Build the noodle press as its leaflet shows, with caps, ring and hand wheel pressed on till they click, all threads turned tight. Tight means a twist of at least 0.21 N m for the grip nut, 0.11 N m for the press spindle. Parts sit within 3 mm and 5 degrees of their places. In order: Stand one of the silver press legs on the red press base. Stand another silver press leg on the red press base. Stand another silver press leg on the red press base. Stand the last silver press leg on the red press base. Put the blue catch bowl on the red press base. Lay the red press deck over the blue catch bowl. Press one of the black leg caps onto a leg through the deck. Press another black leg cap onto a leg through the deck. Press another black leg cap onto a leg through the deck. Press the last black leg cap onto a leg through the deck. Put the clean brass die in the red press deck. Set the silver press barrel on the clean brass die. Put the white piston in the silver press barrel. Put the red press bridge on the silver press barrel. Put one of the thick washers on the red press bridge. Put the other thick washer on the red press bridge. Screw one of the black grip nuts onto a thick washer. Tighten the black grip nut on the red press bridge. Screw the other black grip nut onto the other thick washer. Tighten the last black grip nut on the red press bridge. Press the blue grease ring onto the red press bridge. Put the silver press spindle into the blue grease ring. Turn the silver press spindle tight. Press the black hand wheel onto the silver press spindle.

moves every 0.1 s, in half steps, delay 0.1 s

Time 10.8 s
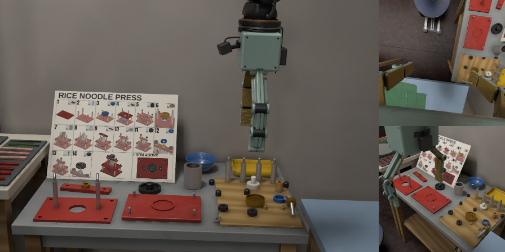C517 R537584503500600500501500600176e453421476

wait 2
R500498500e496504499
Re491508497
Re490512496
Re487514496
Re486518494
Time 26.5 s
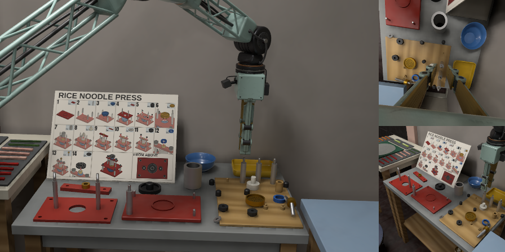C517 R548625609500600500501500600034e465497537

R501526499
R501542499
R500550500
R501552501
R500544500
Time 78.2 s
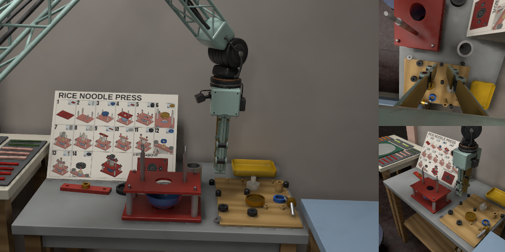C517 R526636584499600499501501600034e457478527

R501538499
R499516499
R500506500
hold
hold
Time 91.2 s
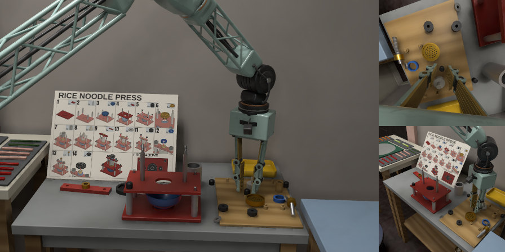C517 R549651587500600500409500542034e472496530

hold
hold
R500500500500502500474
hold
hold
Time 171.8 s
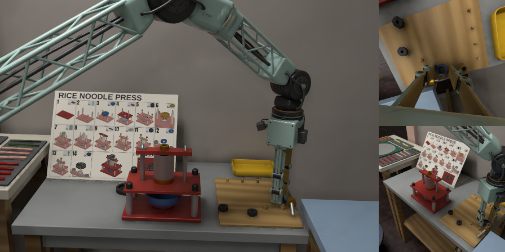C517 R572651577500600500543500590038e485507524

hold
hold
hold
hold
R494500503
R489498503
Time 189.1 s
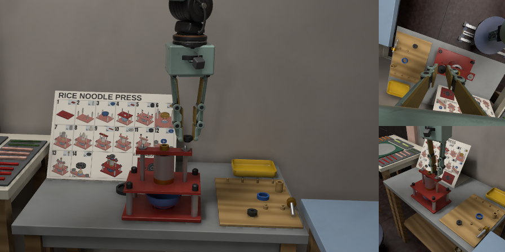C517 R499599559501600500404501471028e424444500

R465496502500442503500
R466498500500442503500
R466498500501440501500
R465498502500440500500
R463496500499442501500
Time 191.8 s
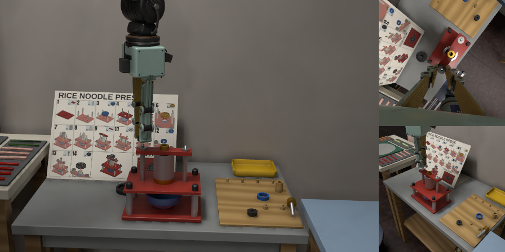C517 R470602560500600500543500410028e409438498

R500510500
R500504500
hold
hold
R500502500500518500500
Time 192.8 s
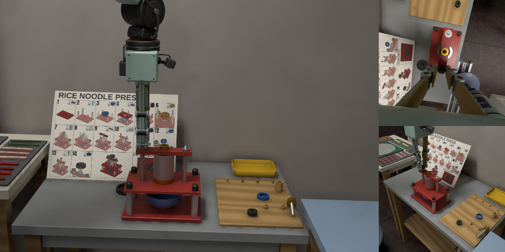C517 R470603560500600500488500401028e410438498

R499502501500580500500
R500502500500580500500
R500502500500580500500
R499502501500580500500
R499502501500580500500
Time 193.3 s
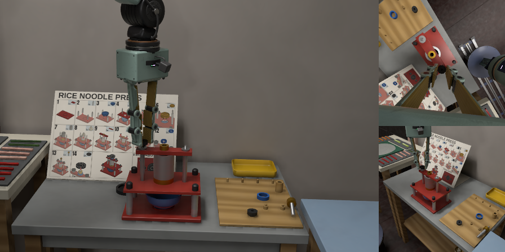C517 R470603560500600500423500437028e410438498

R500502500500578500500
R500502500500580500500
R499502501500580500500
R499502501500580500500
R500502500501580501500
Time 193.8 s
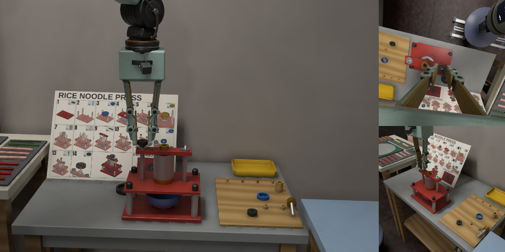C517 R470603560501600499400501507028e410438498

R500502500501578501500
R499502501500578500500
R500502503500578500500
R501502501501578501500
R500502500501578501500
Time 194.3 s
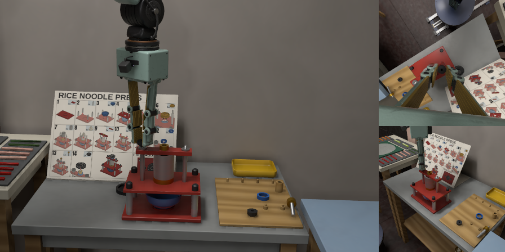C517 R470603560500600500433500574028e410438498

R500502500500580500500
R501502501500578500500
R501502501500576500500
R500502500501578499500
R500502500501580499500
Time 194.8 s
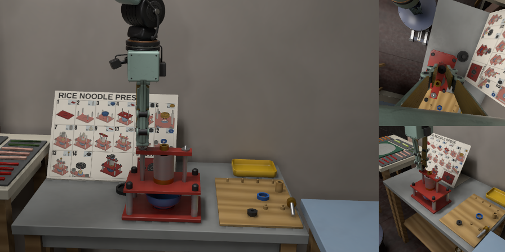C517 R470603560500600499502501600028e410438499

R501502501500580500500
R501502501501578501500
R500502500501578499500
R500502500501578499500
R500502500500578500500
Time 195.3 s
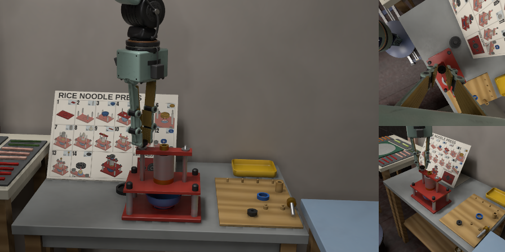C517 R470603560500600500570500571028e410438499

R501502499500580500500
R500502500501580499500
R500502500501578499500
R500502500500578500500
R500502500500578500500
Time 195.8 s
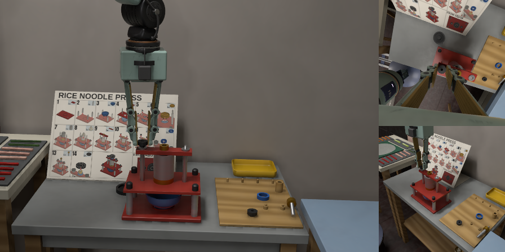C517 R470604560500600500600500503028e410438499

R500502500500578500500
R500502500500574500500
R499502499500546500500
hold
hold
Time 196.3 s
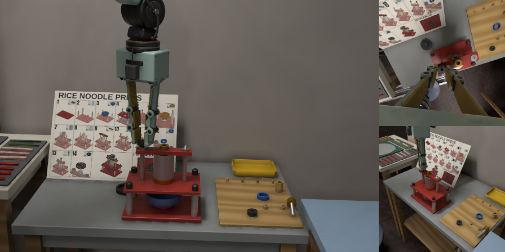C517 R470604560500600500589500454028e410438498

hold
R500500500500500500510
R500500500500496500500
R499500499500480500500
R499500499500462500500
R500500500500442500500
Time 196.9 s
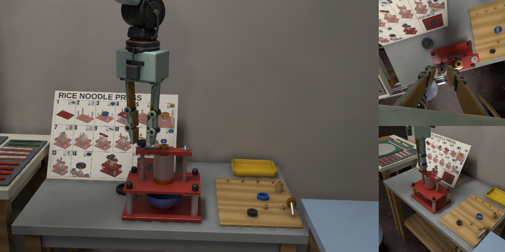C517 R470604560500600500595500467038e410438498

R500500500500426500500
R500500500500422500500
R500500500500422500500
R500500500500420500500
R500500500500422500500
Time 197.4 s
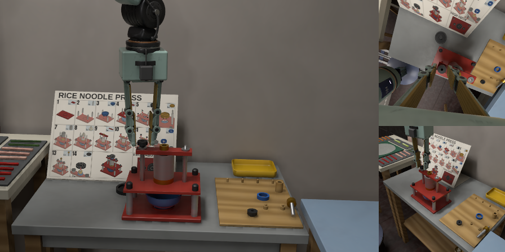C517 R470604560500600500592500540038e410438498

R500500500500422500500
R500500500500420500500
R500500500500422500500
R500500500500422500500
R500500500500422500500
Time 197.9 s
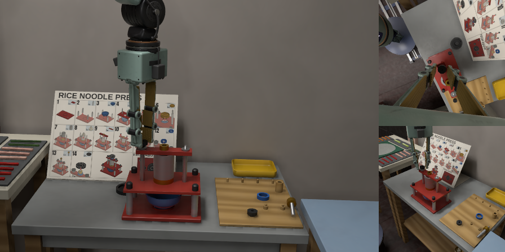C517 R470604560500600500539500592038e410438498

R500500500500422500500
R500500500500422500500
R500500500500422500500
R500500500500422500500
R501500501500422500500
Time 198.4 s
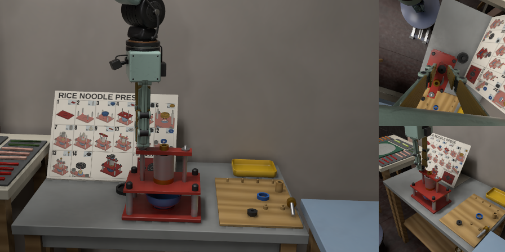C517 R470604560500600500465500594038e410438498

R500500500500422500500
R500500500500420500500
R500500500500420500500
R500500500500422500500
R500500500500422500500
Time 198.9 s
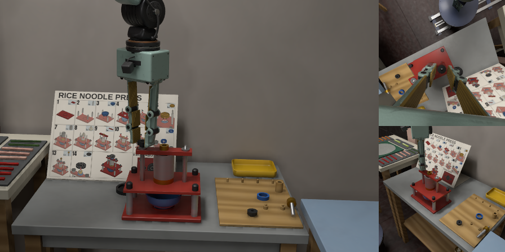C517 R470604560500600500410500543038e410438499

R500500500500422500500
R500500500500422500500
R500500500500422500500
R500500500500422500500
R500500500500422500500
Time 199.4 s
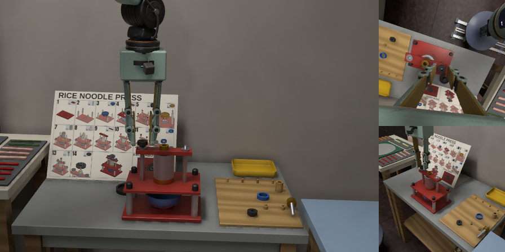C517 R470604560500600500405500470038e410438499

R500500500500422500500
R500500500500422500500
R500500500500422500500
R500500500500420500500
R500500500500420500500
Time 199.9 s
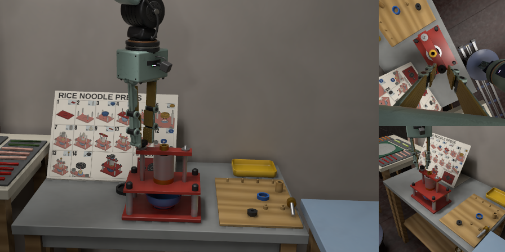C517 R470604560500600500452500412038e410438499

R500500500500422500500
R500500500500422500500
R500500500500422500500
R500500500500422500500
R500500500500426500478
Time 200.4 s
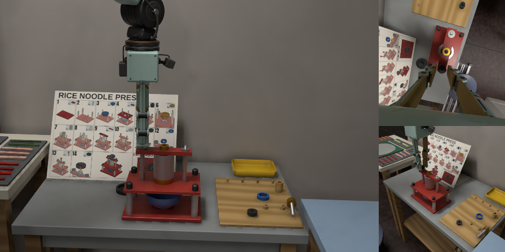C517 R470604560500600500526500404038e410438499

R500500500500456500500
R500500500501486501500
hold
hold
hold
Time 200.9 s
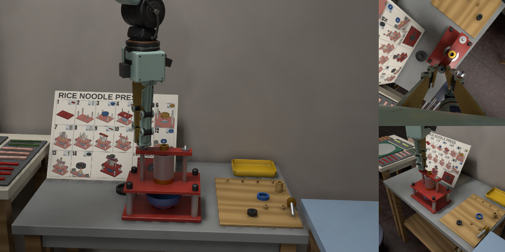C517 R470604560500600500545500411027e410438498

hold
hold
R500500500500518500500
R500500500500540500500
R500500500500560500500
R500500500500572500500
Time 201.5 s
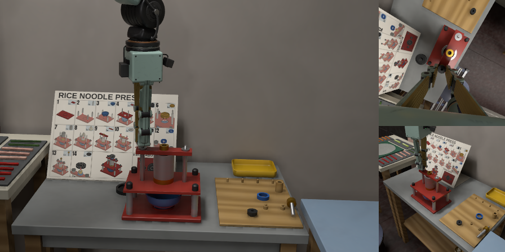C517 R470604560500600500519500402026e410438498

R500500500500578500500
R500500500500578500500
R500500500500578500500
R500500500500578500500
R500500500500578500500
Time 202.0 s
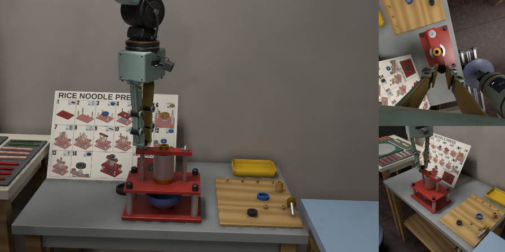C517 R470604560500600500447500415026e410438498

R500500500500580500500
R500500500500580500500
R500500500500578500500
R500500500500578500500
R500500500500578500500
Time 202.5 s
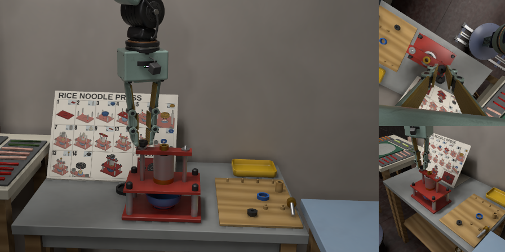C517 R470604560500600500403500476026e410438498

R500500500500578500500
R500500500500580500500
R500500500500580500500
R500500500500578500500
R500500500500578500500
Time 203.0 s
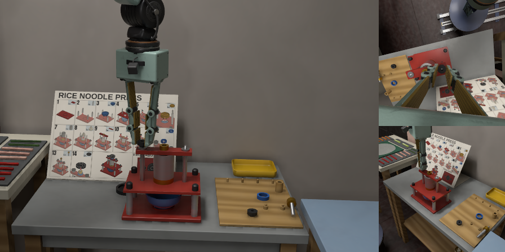C517 R470604560500600500413500550026e410438499

R500500500500578500500
R500500500500578500500
R500500500500578500500
R500500500500578500500
R500500500500578500500
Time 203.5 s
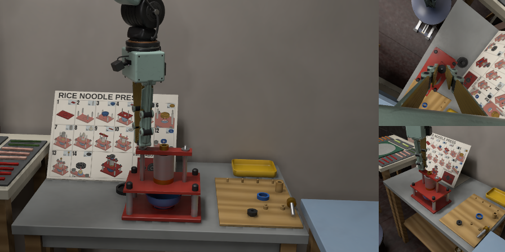C517 R470604560500600500471500596026e410438499

R500500500500580500500
R500500500500580500500
R500500500500578500500
R500500500500578500500
R500500500500578500500
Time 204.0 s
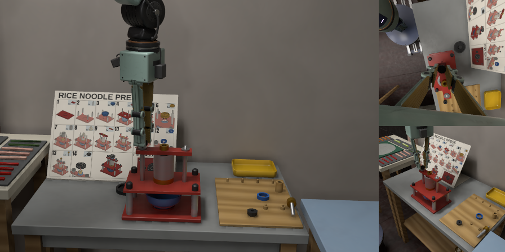C517 R470604560500600500545500589026e410438499

R500500500500580500500
R500500500500580500500
R500500500500578500500
R500500500500578500500
R500500500500578500500
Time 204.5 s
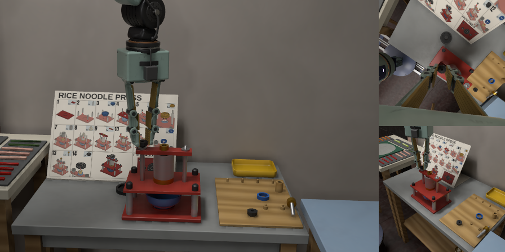C517 R470604560500600500594500533026e410438499

R500500500500578500500
R500500500500578500500
R500500500500580500500
R500500500500574500500
R500500500500544500500
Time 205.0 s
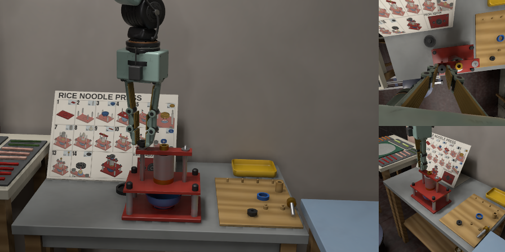C517 R470604560500600500592500460026e410438499

R500500500500514500500
hold
hold
R500500500500500500511
hold
hold
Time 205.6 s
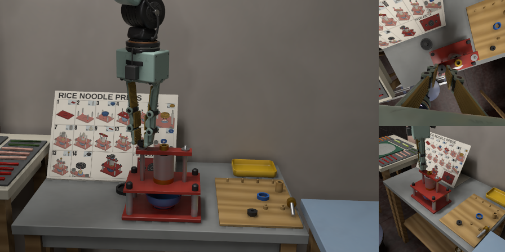C517 R470604560500600500589500454033e410438498

hold
R500500500500496500500
R500500500500482500500
R500500500500462500500
R500500500500442500500
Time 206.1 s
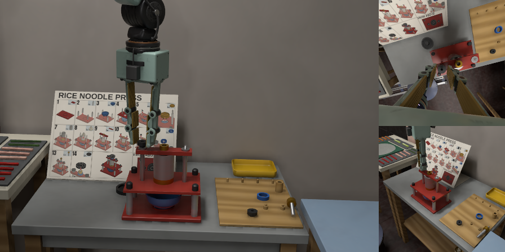C517 R470604560500600500595500468038e410438498

R500500500500428500500
R500500500500422500500
R500500500500420500500
R500500500500422500500
R500500500500422500500
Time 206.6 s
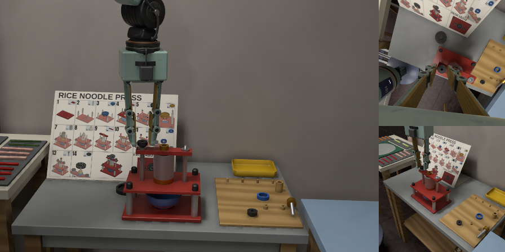C517 R470604560500600500592500540038e410438499

R500500500500422500500
R500500500500422500500
R500500500500422500500
R500500500500422500500
R500500500500422500500
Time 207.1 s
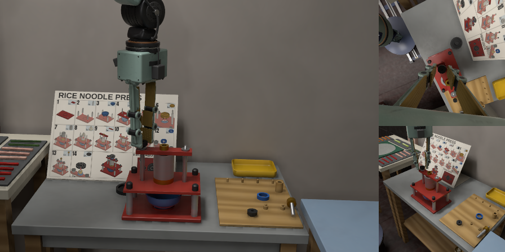C517 R470604560500600500539500592038e410438499

R500500500500422500500
R500500500500422500500
R500500500500420500500
R500500500500420500500
R500500500500422500500
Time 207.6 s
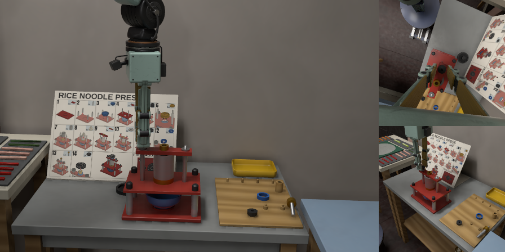C517 R470604560500600500465500594038e410438499

R500500500500422500500
R500500500500422500500
R500500500500422500500
R500500500500422500500
R500500500500422500500
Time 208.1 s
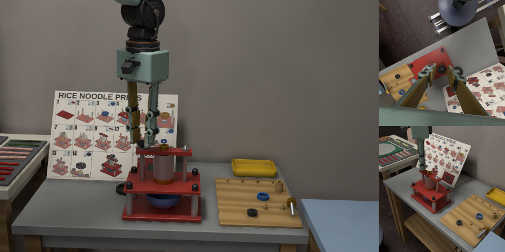C517 R470604560500600500410500543038e410438499

R500500500500422500500
R500500500500420500500
R500500500500420500500
R500500500500422500500
R500500500500422500500
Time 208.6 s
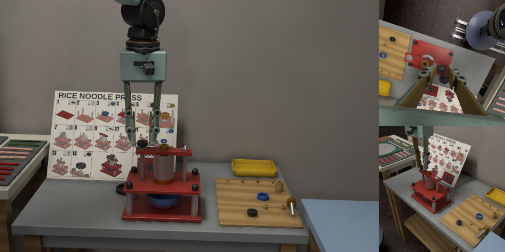C517 R470604560500600500405500469038e410438499

R500500500500422500500
R500500500500422500500
R500500500500422500500
R500500500501422499500
R500500500501422499500
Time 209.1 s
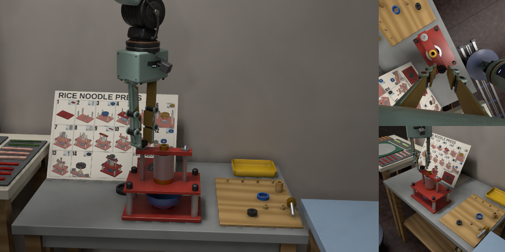C517 R470604560500600500452500412038e410438498

R500500500500422500500
R500500500500420500500
R500500500500420500500
R500498500500422500500
R500500500500428500478
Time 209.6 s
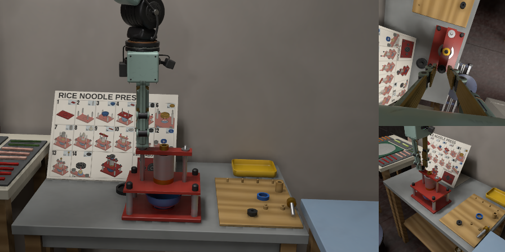C517 R470604560500600500526500403038e410438498

R500500500500454500500
hold
hold
hold
hold
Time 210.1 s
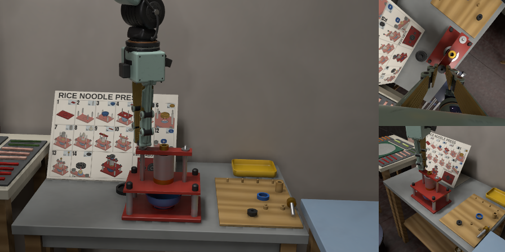C517 R470604560500600500545500411027e410438498

hold
hold
R500500500500518500500
R500502500500540500500
R500502500500558500500
R500502500500572500500
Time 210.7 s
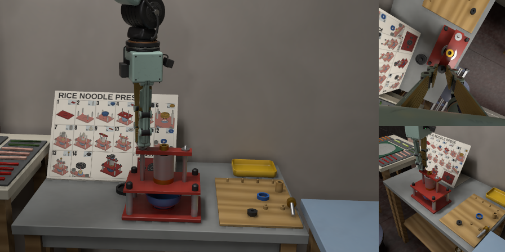C517 R470604560500600500520500402027e410438498

R500502500500580500500
R500502500500580500500
R500502500500578500500
R500502500500578500500
R500502500500578500500
